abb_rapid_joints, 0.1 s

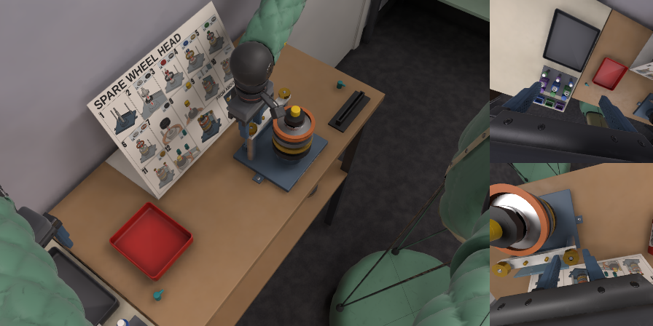R joints 91 24 -104 115 -96 78 -80, 610 65 1008, 0 0 -100, 13 99 0, 42. L joints -30 117 19 101 111 -72 20, 709 593 1185, 0 0 -100, 0 -100 0, 110. Torso joints 781. Camera 298 659 1903, 26 -47 -84, -88 -47 -1
T_ROB_R: MoveAbsJ [91.1,23.8,-103.5,115.5,-95.6,77.6,-80.1], vmax, fine, tool0;
T_ROB_R: g_MoveTo 41.9;
T_ROB_L: MoveAbsJ [-30.4,117.5,19.3,101.0,111.1,-72.3,19.6], vmax, fine, tool0;
T_ROB_L: g_MoveTo 110.0;
Set_torso [781.0];

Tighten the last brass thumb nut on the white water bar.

T_ROB_R: MoveAbsJ [91.6,23.6,-104.2,115.4,-95.2,76.9,-106.4], vmax, fine, tool0;
T_ROB_L: MoveAbsJ [-30.5,117.5,19.2,101.0,111.1,-72.2,19.6], vmax, fine, tool0;
Set_torso [782.0];
